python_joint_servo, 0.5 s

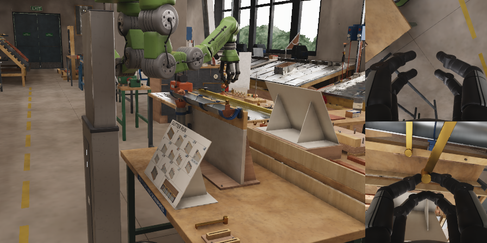R joints -24 0 85 38 105 165 30, 510 -3 462, 8 4 -100, -17 99 2, 9, tips 17 -12 145, 18 13 146, -18 4 145, -18 -4 145. L joints 97 -22 82 54 116 152 -15, 32 592 351, 0 0 -100, -82 57 0, 33, tips 19 24 146, 18 -25 147, -18 -24 147, -18 24 147. Torso joints 834. Base. Camera -357 -1494 647, 38 90 -22, 92 -38 2
right.servo_j([-0.416, 0.008, 1.485, 0.663, 1.838, 2.875, 0.515])
right.gripper.move(0.009)
right.move_thumb(0.017, -0.012, 0.145)
right.move_index(0.018, 0.013, 0.146)
right.move_middle(-0.018, 0.004, 0.145)
right.move_ring(-0.018, -0.004, 0.145)
left.servo_j([1.693, -0.380, 1.432, 0.942, 2.032, 2.650, -0.269])
left.gripper.move(0.033)
left.move_thumb(0.019, 0.024, 0.146)
left.move_index(0.018, -0.025, 0.147)
left.move_middle(-0.018, -0.024, 0.147)
left.move_ring(-0.018, 0.024, 0.147)
torso.move(0.834)
base.move(0.000, 0.000, 0.000)

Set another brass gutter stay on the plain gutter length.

right.servo_j([-0.404, 0.001, 1.490, 0.666, 1.844, 2.875, 0.507])
right.gripper.move(0.000)
right.move_thumb(0.018, 0.022, 0.123)
right.move_index(0.019, -0.037, 0.104)
right.move_middle(-0.018, -0.041, 0.103)
right.move_ring(-0.018, 0.040, 0.104)
left.servo_j([1.693, -0.406, 1.450, 0.956, 2.027, 2.656, -0.274])
left.move_index(0.018, -0.026, 0.147)
left.move_middle(-0.018, -0.023, 0.146)
base.move(-0.013, 0.064, 0.002)
